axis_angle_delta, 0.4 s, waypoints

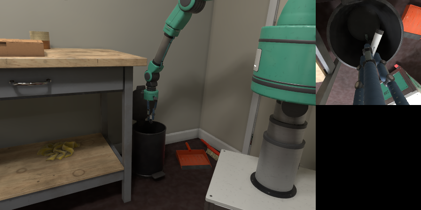R 775 -266 418, 0 0 -100, -6 -100 0, 25. Camera 178 1038 958, 37 -88 -30, -92 -40 5

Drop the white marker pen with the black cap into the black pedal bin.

position: 0.0 0.0 -4.5; gripper: 0.1
